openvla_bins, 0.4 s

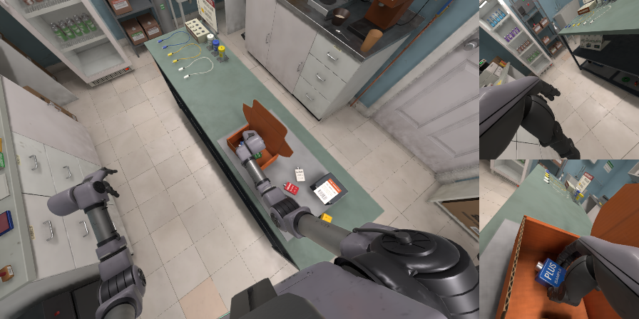R 40 -91 929, 0 36 93, -16 -92 36, 40, tips 14 19 124, 23 74 125, 5 74 125, -12 43 56, -28 40 51. L -566 108 722, 0 36 93, 41 85 -33, 96, tips 15 12 123, 26 -105 124, 5 -106 125, -16 -106 122, -40 -102 103. Base. Camera 869, 0 -36 -93

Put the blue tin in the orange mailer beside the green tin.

128 128 128 128 128 128 117 128 122 129 128 132 129 128 132 129 128 128 128 128 127 128 128 128 128 128 128 128 255 128 128 128 128 128 128 128 128 128 128 128 128 128 128 128 128 128 128
